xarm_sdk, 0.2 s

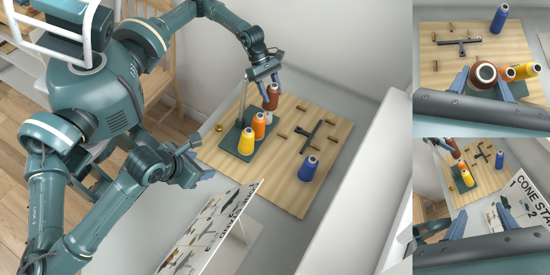R 411 -110 1066, 27 62 -74, 92 -40 0, 60. L 482 318 925, 55 -32 -77, -51 -86 0, 48. Base. Camera 600 -490 1770, -24 53 -81, 91 41 -1
right.set_servo_cartesian([410.7, -109.9, 1065.7, 179.9, -42.3, 66.3])
right.set_gripper_position(460)
left.set_servo_cartesian([481.8, 318.3, 924.9, -179.7, -39.7, -31.1])
left.set_gripper_position(368)
base.move(0.0, 0.0, 0.0)

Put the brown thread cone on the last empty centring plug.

right.set_servo_cartesian([410.6, -109.9, 1065.7, 179.9, -42.3, 66.3])
left.set_servo_cartesian([481.7, 318.2, 901.1, -179.6, -39.7, -31.1])
left.set_gripper_position(345)
